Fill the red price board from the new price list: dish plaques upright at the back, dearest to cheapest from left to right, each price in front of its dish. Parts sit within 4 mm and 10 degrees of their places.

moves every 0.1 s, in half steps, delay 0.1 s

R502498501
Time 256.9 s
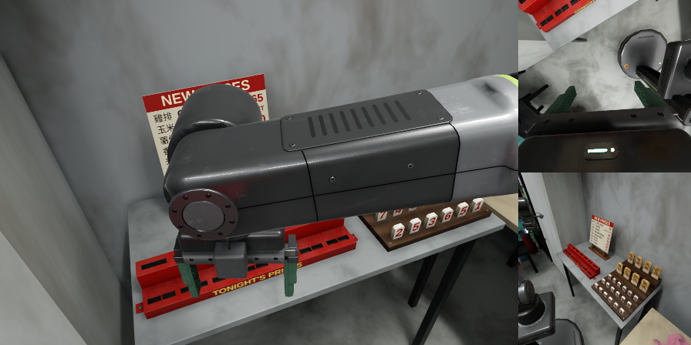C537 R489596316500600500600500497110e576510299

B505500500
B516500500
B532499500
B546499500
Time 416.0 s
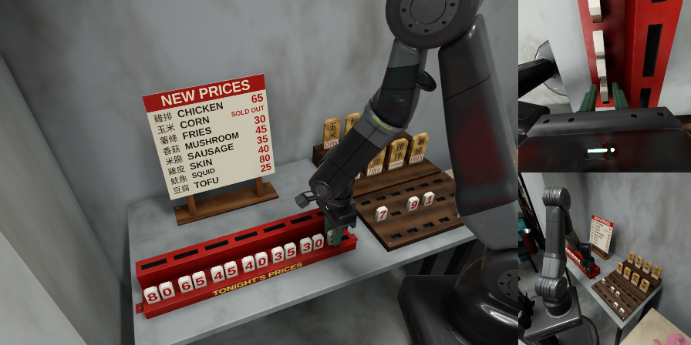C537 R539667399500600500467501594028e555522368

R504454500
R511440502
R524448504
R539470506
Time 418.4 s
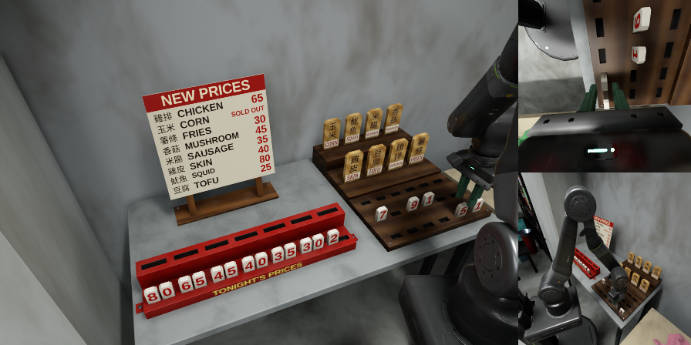C537 R631660420500600499467500594028e609518386

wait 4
R499500497
hold
hold
hold
R498510499
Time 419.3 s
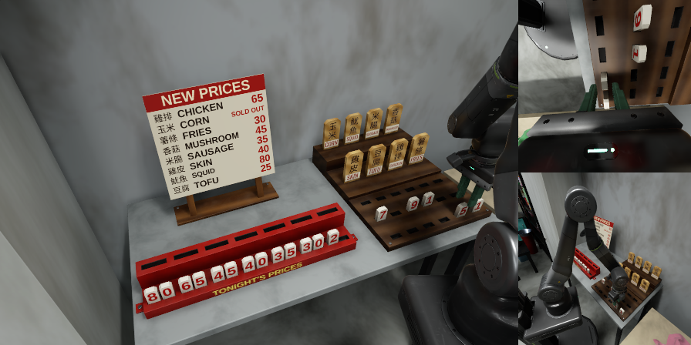C537 R631660420500600500467500594028e609518386

R498522499
R498534499
R498538499
R499532497
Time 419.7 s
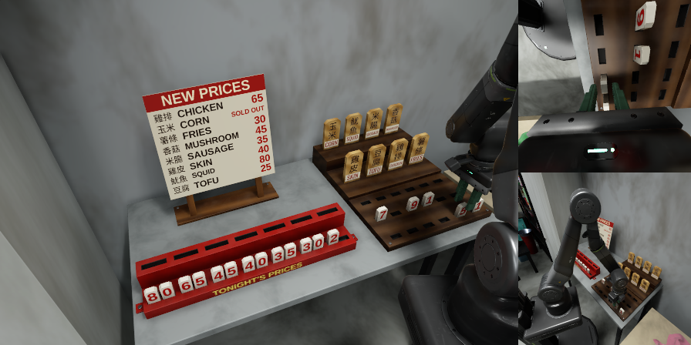C537 R631665420500600499467501594028e610522393

R501520498
R501510498
hold
hold
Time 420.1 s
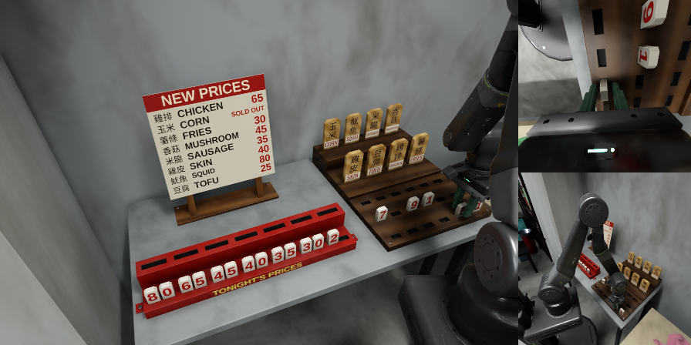C537 R631670420500600499467501594028e611524396

R498498499502500501472
hold
R499498497500500500500
hold
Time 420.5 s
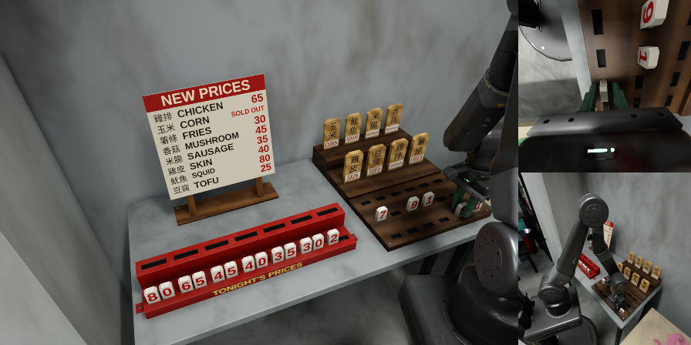C537 R631669420500600500467500594012e611524395

hold
hold
hold
R500490500
R498478499
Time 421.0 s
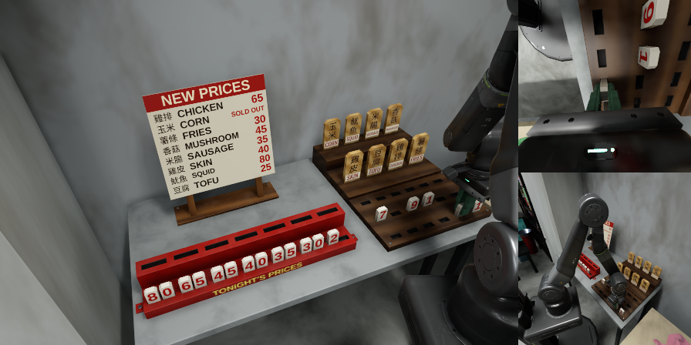C537 R631669420500600500467500594011e610523395

R497460498
R493448496
R483456494
R469474492
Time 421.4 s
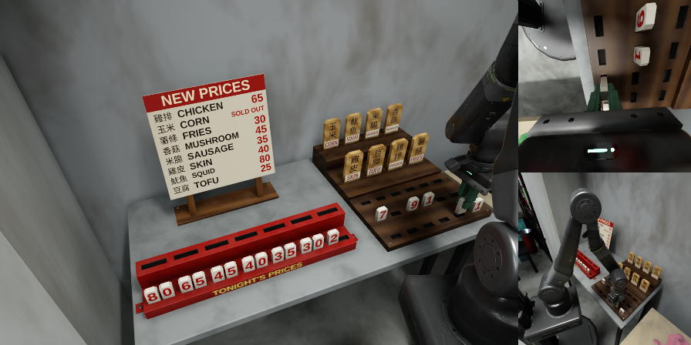C537 R629660420500600500467500594011e608518385

R450490489
R432496484
R413498480
R403500478
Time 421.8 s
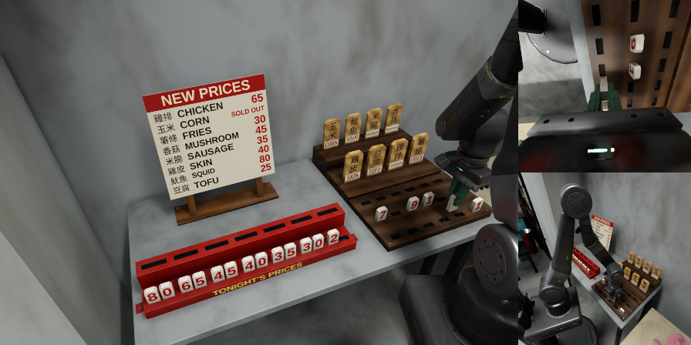C537 R618659417500600500467500594011e600516381

R396500476
R392500475
R391500477
R392500475
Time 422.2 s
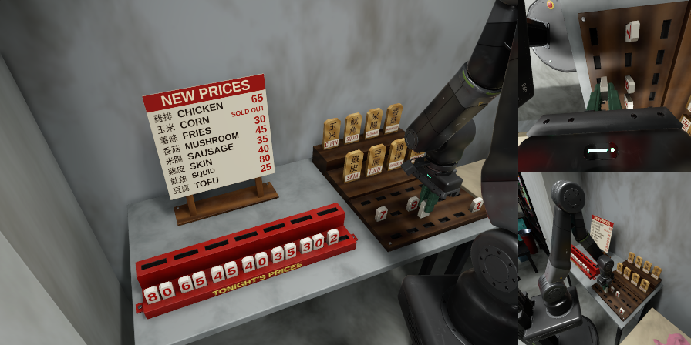C537 R592659412501600500467500594011e588515376

R392498475
R392498475
R391500477
R394502477
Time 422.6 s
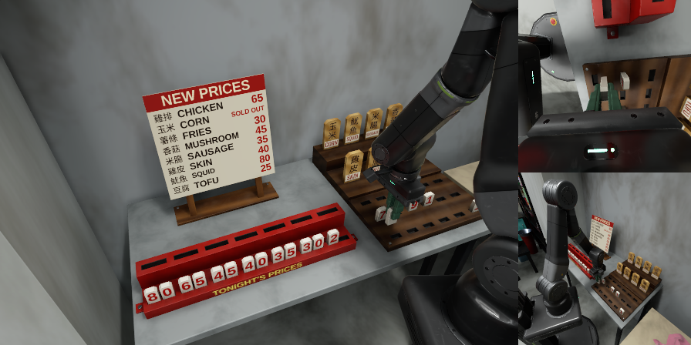C537 R569659406501600500467500594011e577515370

R402502479
R412504481
R430506486
R450508489
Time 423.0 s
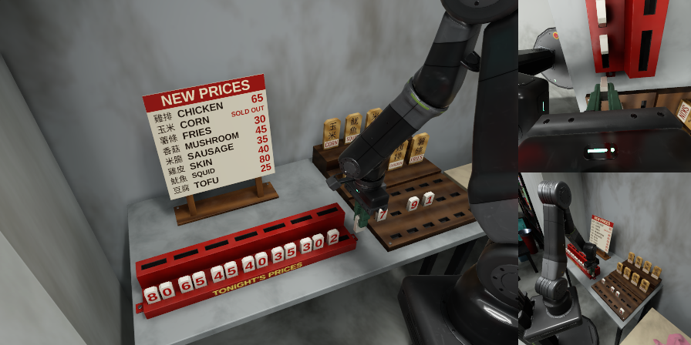C537 R552659402501600500467500594011e567517367

R469508492
R483506496
R494504498
hold
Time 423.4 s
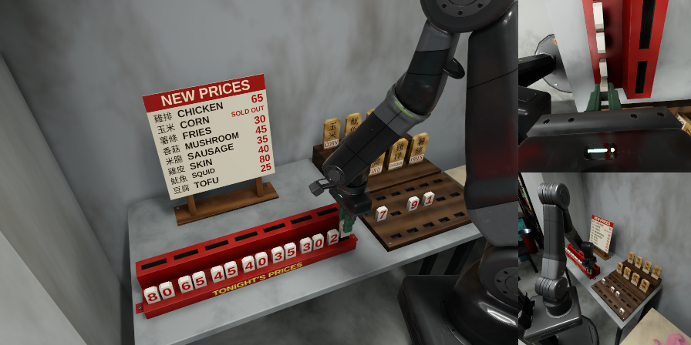C537 R546661401500600500467500594011e564518367

hold
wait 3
R504498500
hold
hold
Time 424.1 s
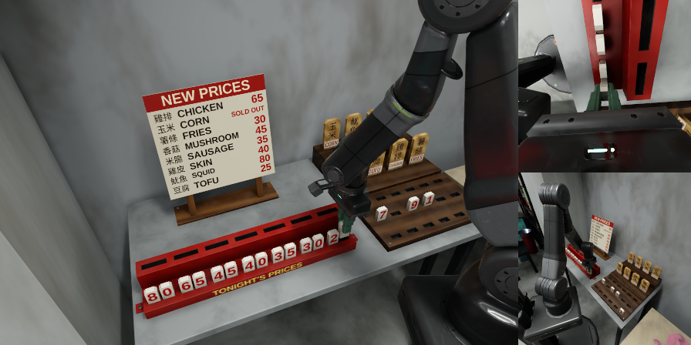C537 R546661401500600500467500594011e564518367

hold
hold
R502504501
R502510501
R500512500
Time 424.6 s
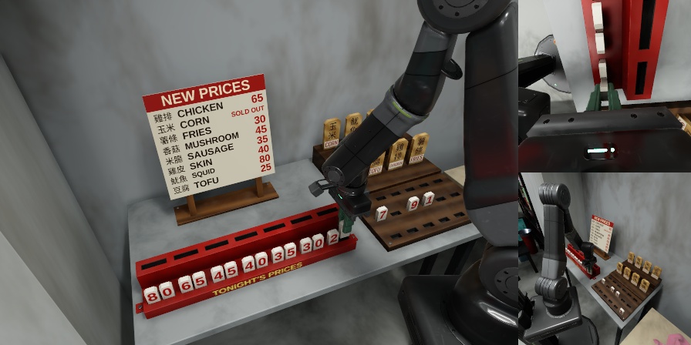C537 R546662401500600500467500594011e563519368

R501510498
R501510498
R503512499
R503512499
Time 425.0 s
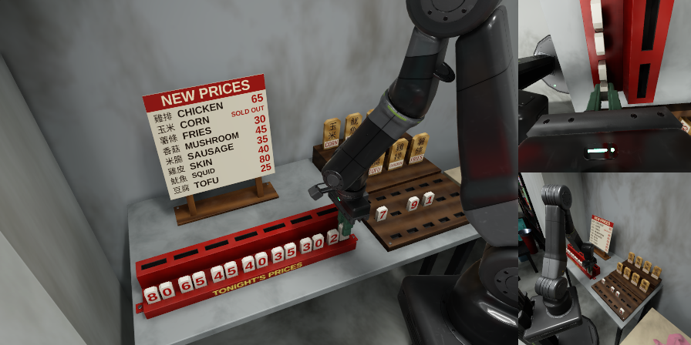C537 R546665401500600500467500594011e561520370

R503510499
R501510498
R501510498500500500517
hold
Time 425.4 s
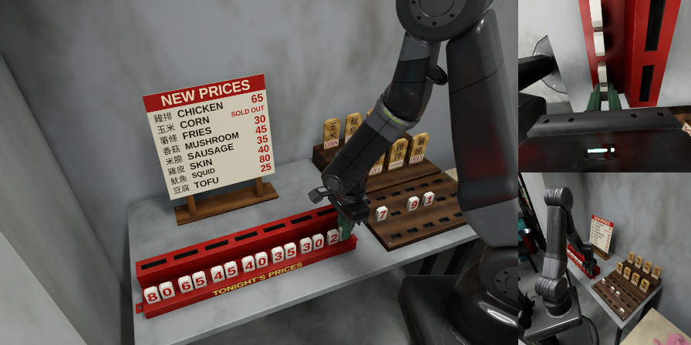C537 R546667401500600500467500594011e558522371

hold
hold
hold
hold
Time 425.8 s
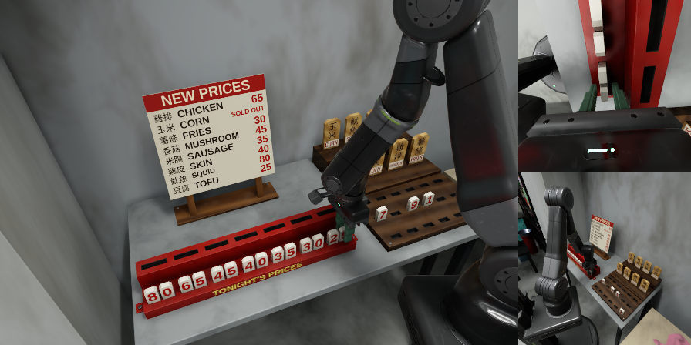C537 R546668401500600500467500594028e558522372

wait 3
R503494499
R503484499
R502466501
R502450504
R505434510
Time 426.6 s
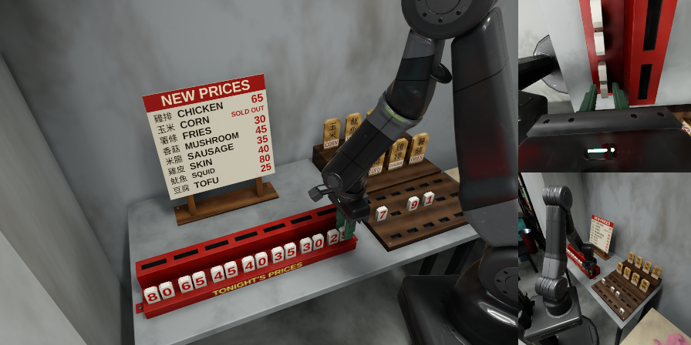C537 R546661402500600500467500594028e564518367

R507424519
R511420531
R512420544
R517420559
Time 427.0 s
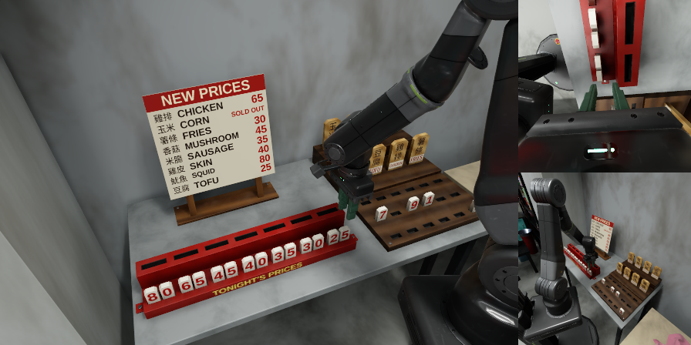C537 R548647407500600500467500594028e577512360

R519424570
R523434579
R522448583
R526468586
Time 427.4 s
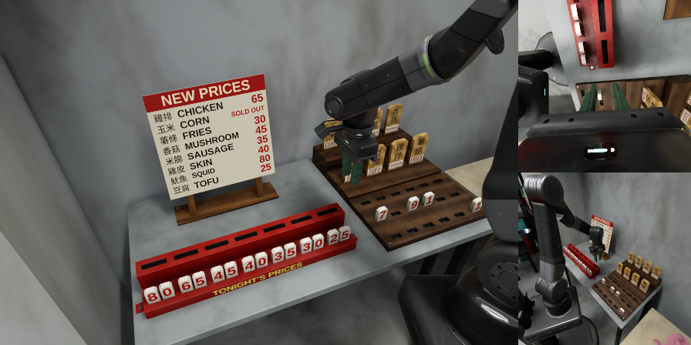C537 R552631422500600500467500594028e583511361

R525486587
R525496587
R525498587
R525498587
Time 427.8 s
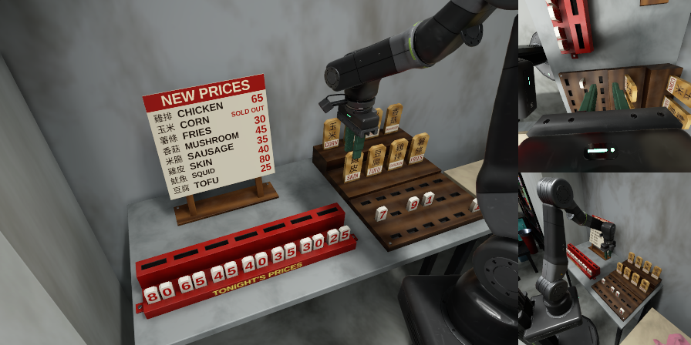C537 R556628441500600499467501594028e581515373

R523500586
R523500586
R525500587
R526498586
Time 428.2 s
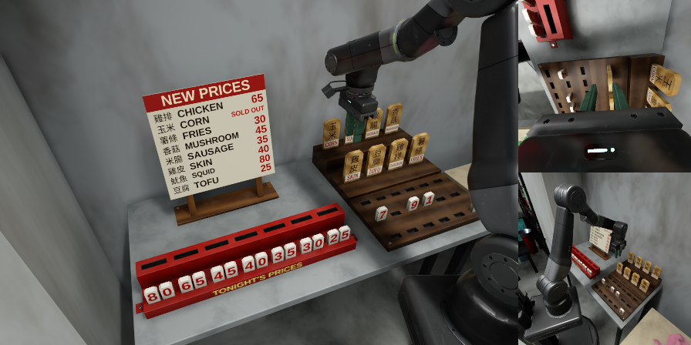C537 R561628460500600499467501594028e580521386

R524498585
R524498585
R524500585
R524502580
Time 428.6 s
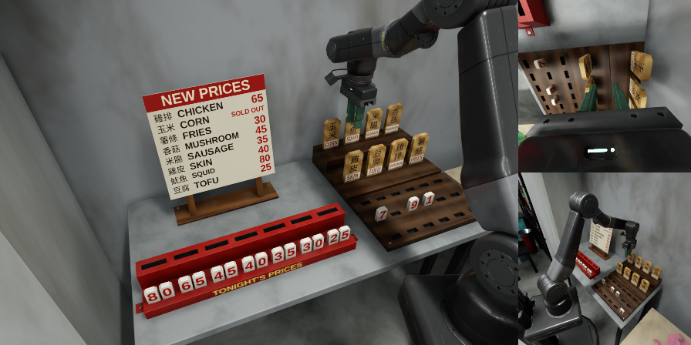C537 R566628482500600499467501594028e580529399

R522504573
R519504562
R516504553
R511504538
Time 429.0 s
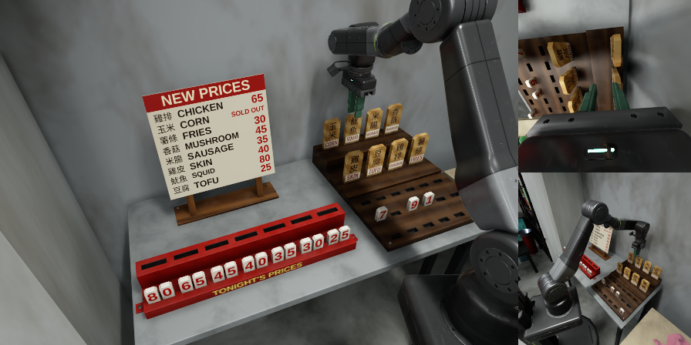C537 R570629495500600499467501594028e580538410

R508504524
R506504513
R503502507
hold
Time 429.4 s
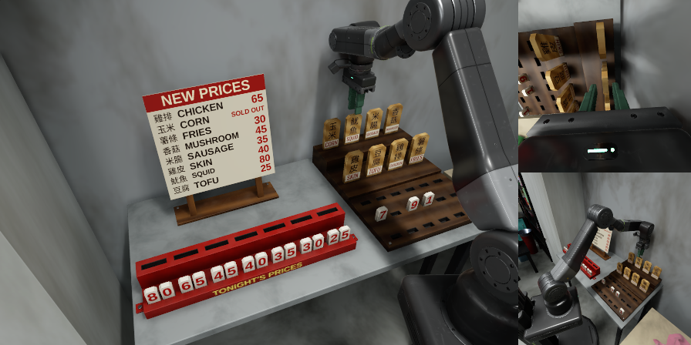C537 R571631500500600500467500594028e580541413

hold
R501498498
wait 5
R500498496
hold
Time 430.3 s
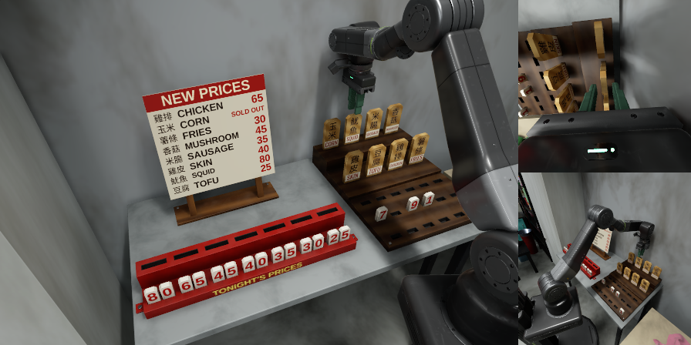C537 R571631500500600500467500594028e580541413

hold
R501498498
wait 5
R503510499
R504522498
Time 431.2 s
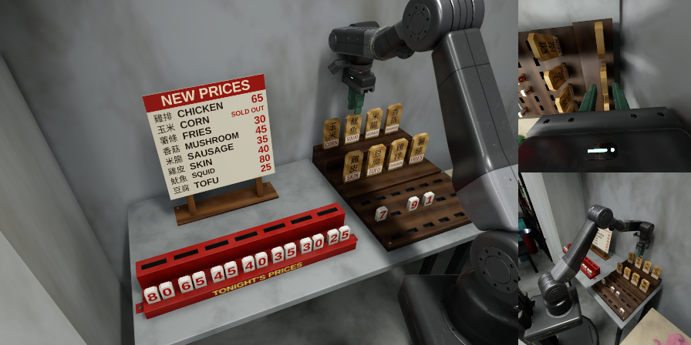C537 R571632500500600500467500594028e580541413

R504536498
R502542497
R501540498
R501534498
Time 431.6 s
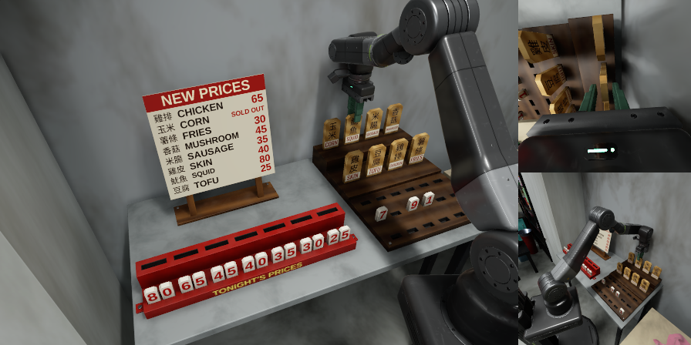C537 R572641500500600500467500594028e579544416

R501524498
R501514498
hold
hold
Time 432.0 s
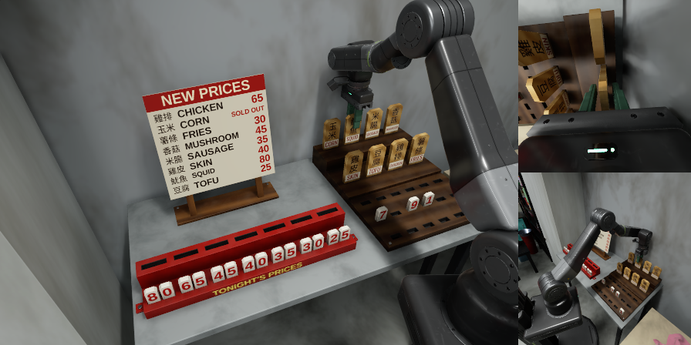C537 R572644500500600500467500594028e579545417

R499498497500500500472
hold
hold
hold
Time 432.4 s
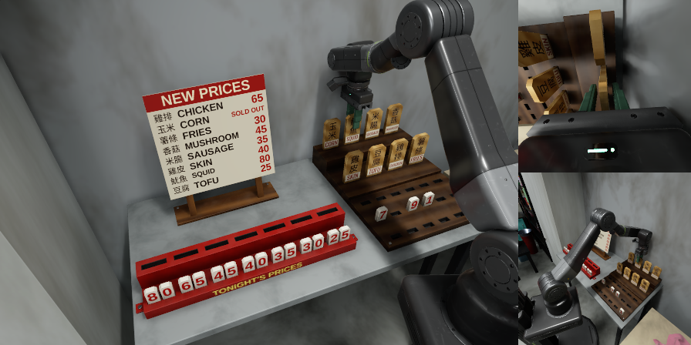C537 R571644500500600500467500594011e579545417

hold
hold
R504496498
R502490497
R502476497
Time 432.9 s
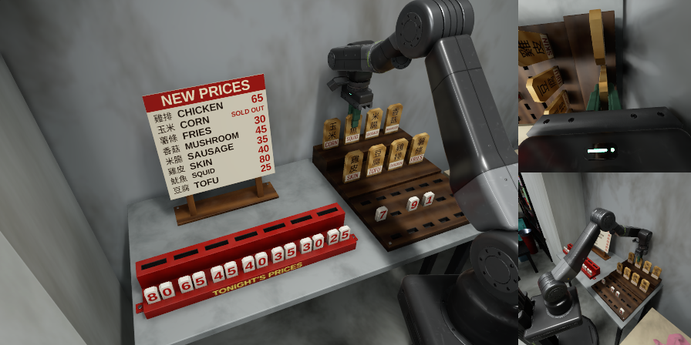C537 R571643500500600500467500594011e579545417

R502450497
R503426492
R504410479
R507408464
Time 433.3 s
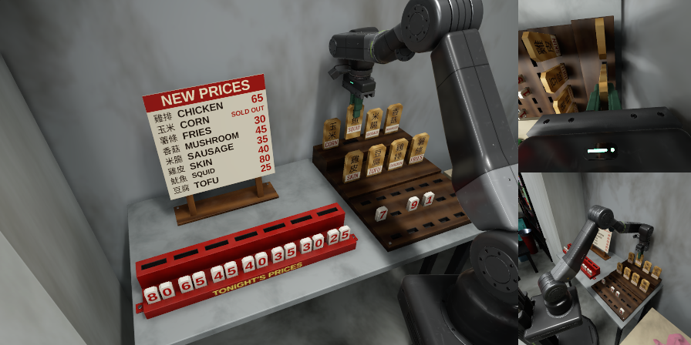C537 R572630498500600500467500594011e580539411

R504422443
R497442424
R482468410
R469488401
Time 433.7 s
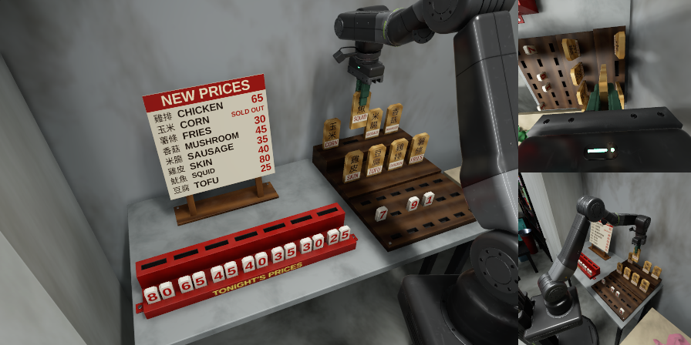C537 R570617481500600500467500594011e582527397

R456498398
R448498400
R440498404
R437498407
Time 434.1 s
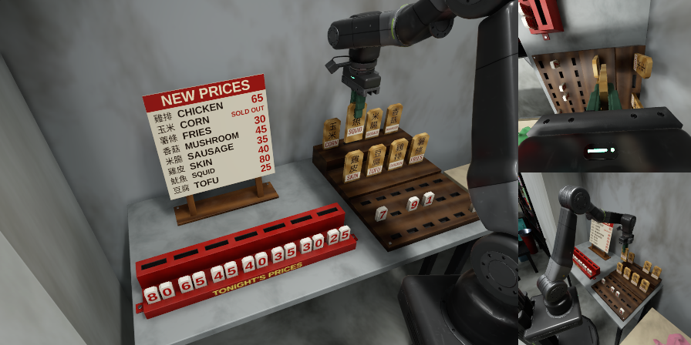C537 R560617462500600500467500594011e581518381

R432502411
R428504416
R423506420
R420508422
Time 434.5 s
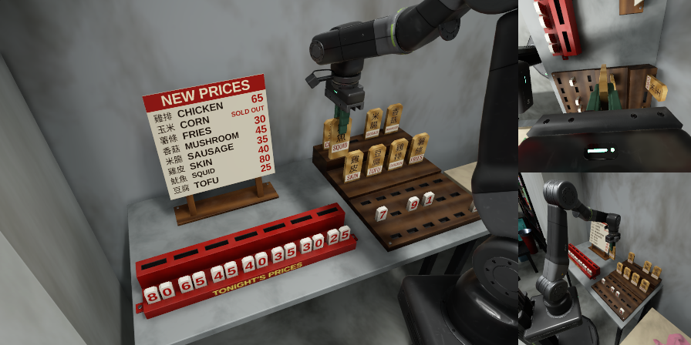C537 R542618442500600500467500594011e578515370

R415510426
R413512432
R411512435
R409512439
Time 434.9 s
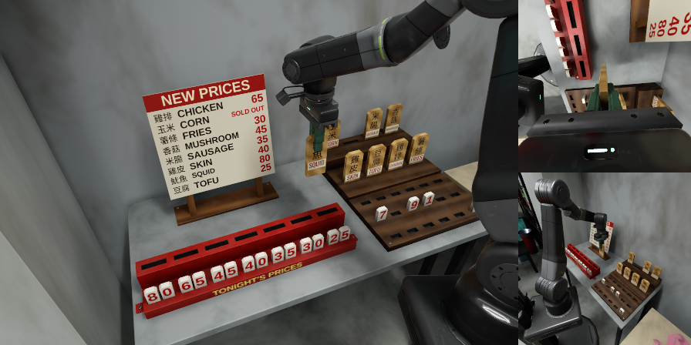C537 R526621429501600500467500594011e572515365

R405512441
R403512444
R403512447
R403510447
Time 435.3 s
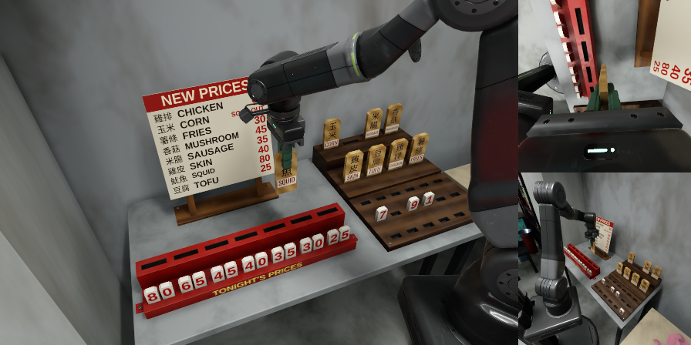C537 R505624417501600500467500594011e562517362

R403510447
R403512447
R403512447
R403512447
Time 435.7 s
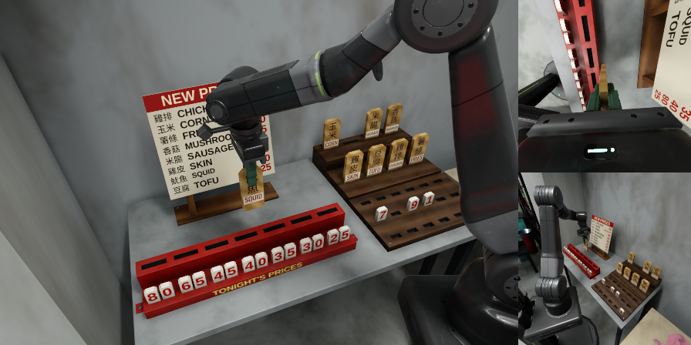C537 R481627404501600500467500594011e550523360

R402510449
R402510449
R403512447
R403512447
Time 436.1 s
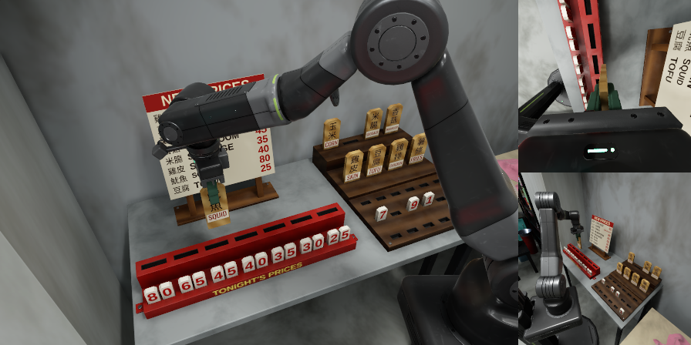C537 R462629394501600500467500594011e537531356

R404512450
R406512451
R412512452
R421510456
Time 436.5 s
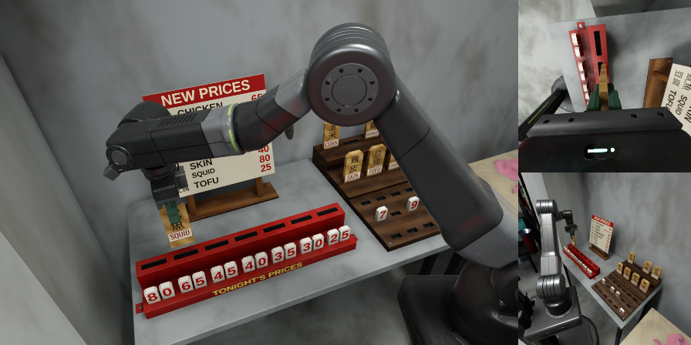C537 R439632382501600500467500594011e523542352

R436510466
R452510474
R472508484
R485506493
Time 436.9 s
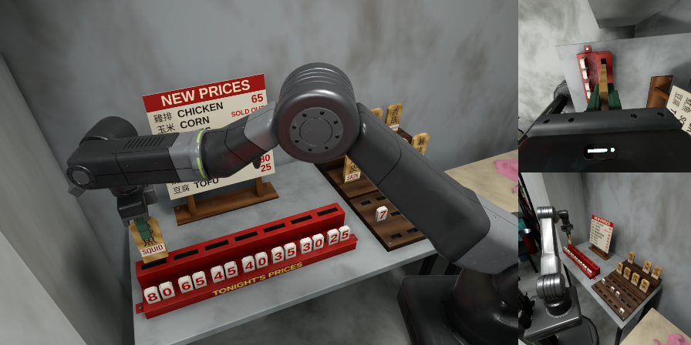C537 R430634377500600500467500594011e516551349

R495504497
hold
hold
hold
hold
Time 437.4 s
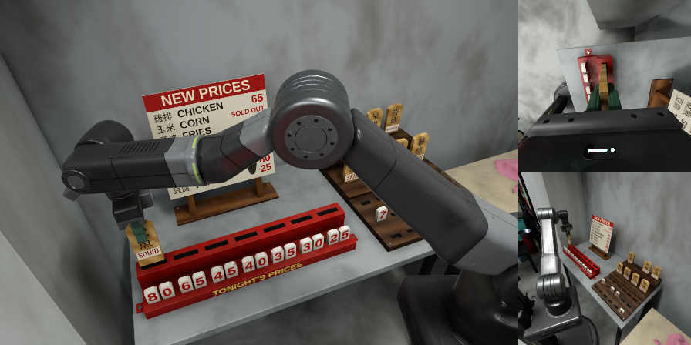C537 R429635377500600500467500594011e515552349

hold
R503498502
hold
R503498502
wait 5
R502502501
R502506501
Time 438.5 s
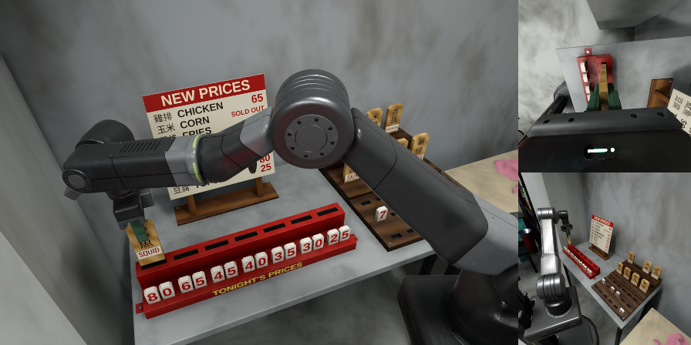C537 R430635377500600500467500594011e515552349

R502508501
R502510501
R502510501
R503510499
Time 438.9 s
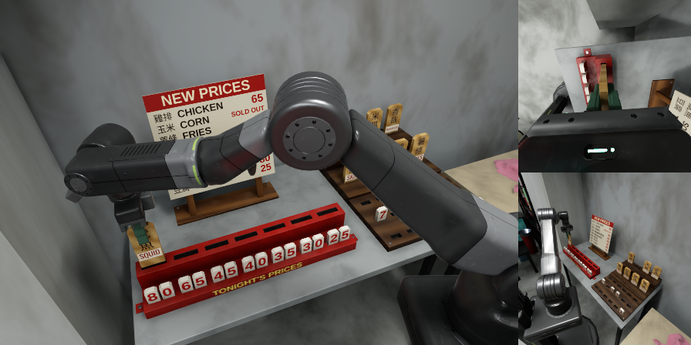C537 R429638377500600500467500594011e514553350

R503510499
R503510499
R502510501
R502510501
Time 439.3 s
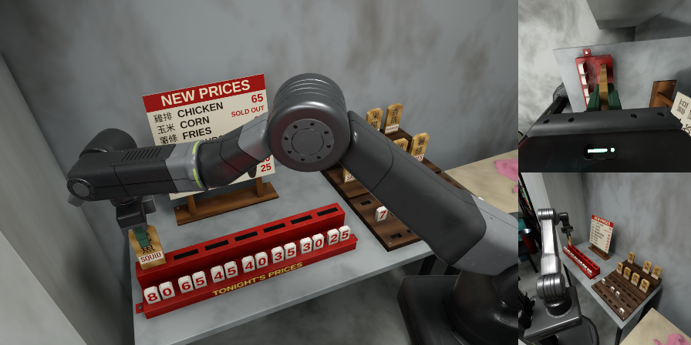C537 R429640377500600500467500594011e514554350

R502510501
R503510499
R503506499500500500517
R503502499
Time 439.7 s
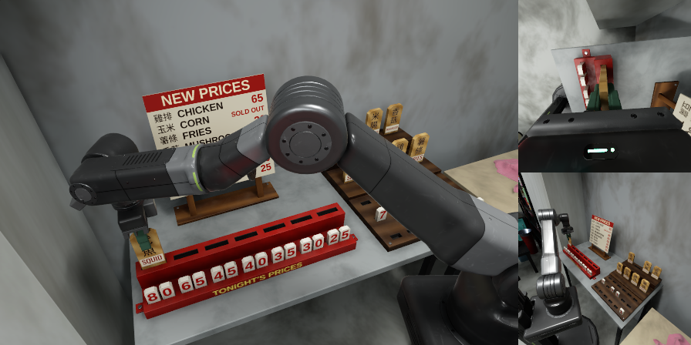C537 R429642377500600500467501594011e513554350

hold
hold
R502498501
hold
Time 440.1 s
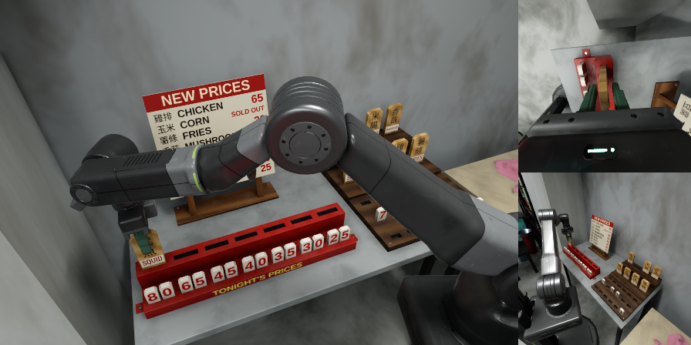C537 R429642377500600500467501594028e513554350

hold
hold
hold
R503490499
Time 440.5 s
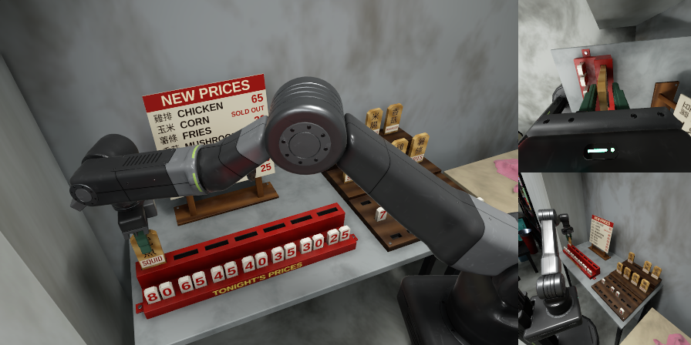C537 R429642377500600500467501594028e513555350

R503476499
R504450500
R509432504
R520436510
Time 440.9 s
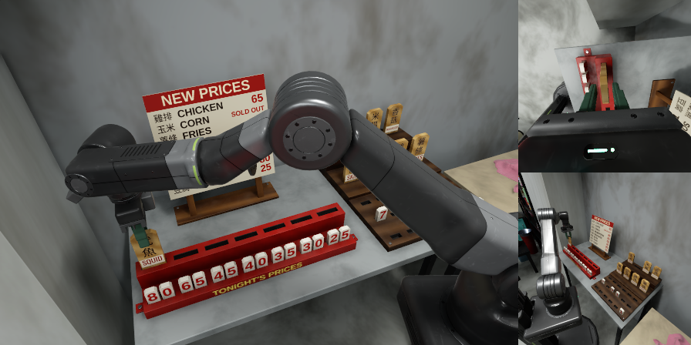C537 R430633377500600500467500594028e516551350

R531454518
R549476527
R567492536
R583498544
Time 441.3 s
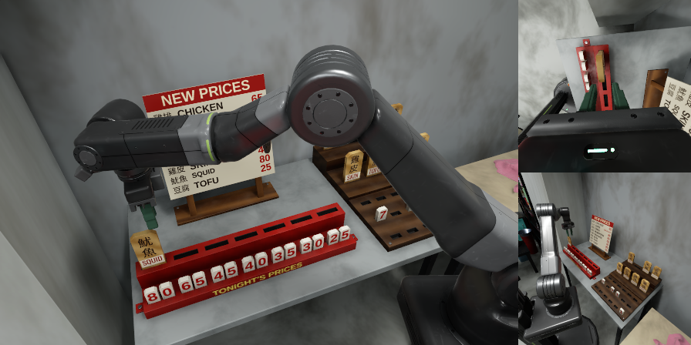C537 R442627384500600499467501594028e523542352

R592498550
R597498553
R599498552
R599498552
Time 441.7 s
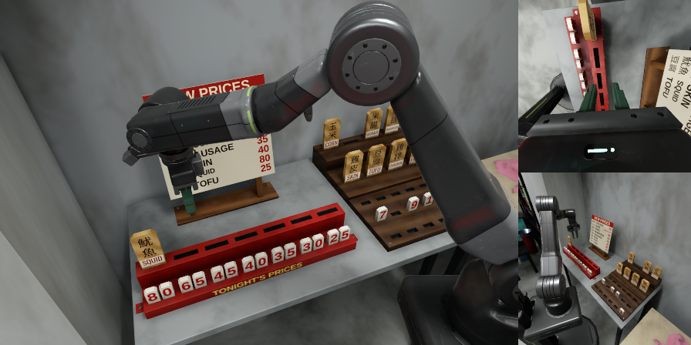C537 R462627395500600499467501594028e536531356

R599498552
R600500555
R600500555
R599502552
